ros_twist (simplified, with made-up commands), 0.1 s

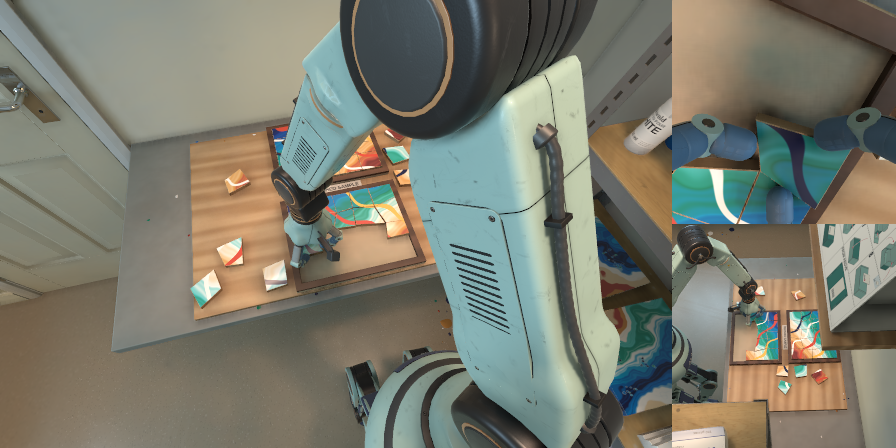R 347 179 34, 0 1 -100, 15 99 1, 43, tips 0 -27 133, 28 12 135, -28 13 134. Base. Camera 37 195 685, 47 -11 -87, -23 -97 0

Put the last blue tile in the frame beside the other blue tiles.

twist: {linear: {x: -0.001, y: -0.005, z: -0.001}, angular: {x: 0.00, y: 0.00, z: 0.00}}
gripper: {position: 0.029}
thumb: {thumb_x: 0.000, thumb_y: 0.004, thumb_z: -0.014}
index: {index_x: 0.000, index_y: 0.000, index_z: 0.000}
middle: {middle_x: 0.000, middle_y: 0.000, middle_z: 0.000}
cmd_vel: {linear: {x: 0.000, y: 0.000}, angular: {z: 0.00}}
